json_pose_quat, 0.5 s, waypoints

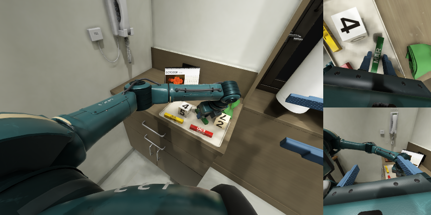R 357 -120 280, 16 98 -7, 97 -14 18, 110. L 560 42 24, 27 27 -93, 69 -72 -1, 31. Base. Head 27 43. Camera 104 38 454, 66 33 -68, 45 -89 0
{"right": {"position": [0.357, -0.120, 0.280], "rotation": [0.393, -0.511, -0.523, -0.557], "gripper": 0.110}, "left": {"position": [0.560, 0.042, 0.024], "rotation": [0.076, -0.911, -0.365, -0.177], "gripper": 0.031}, "base": [0.000, 0.000, 0.000], "head": [0.467, 0.744]}

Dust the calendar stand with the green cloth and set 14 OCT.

{"right": {"position": [0.357, -0.120, 0.279]}, "left": {"rotation": [0.076, -0.911, -0.364, -0.177], "gripper": 0.007}, "head": [0.466, 0.742]}
